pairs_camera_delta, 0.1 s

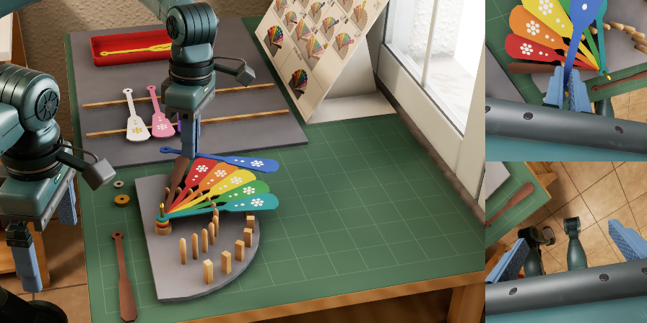R -231 103 911, 0 82 58, -15 57 -81, 110. L -85 -22 1234, -4 88 47, -26 44 -86, 9. Base. Camera 808, 0 -82 -58

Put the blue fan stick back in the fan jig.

R: position x=+0 y=+0 z=+0 | L: position x=+0 y=+24 z=-42 rotation rx=-1.0 ry=-6.7 rz=-5.2 grip=-9 | base forward=+0 left=+0 turn_left=+0.0
